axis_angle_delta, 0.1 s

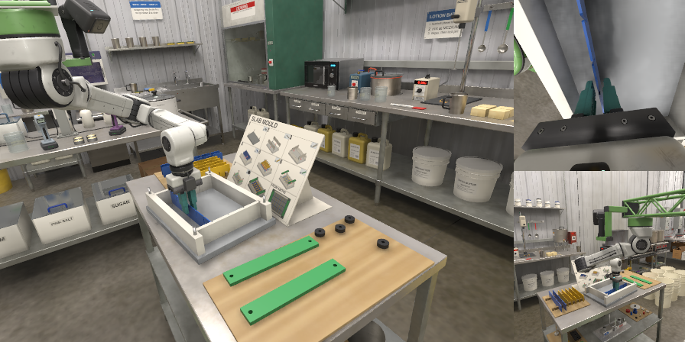R 608 -63 63, 0 0 -100, 99 12 0, 18. Base. Camera 385 -888 526, 46 79 -39, 85 -53 -7

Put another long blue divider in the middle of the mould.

position: 0.0 0.0 1.1; rotation: -0.76 -0.64 -0.12 0.1
base: 0.0 0.0 0.0
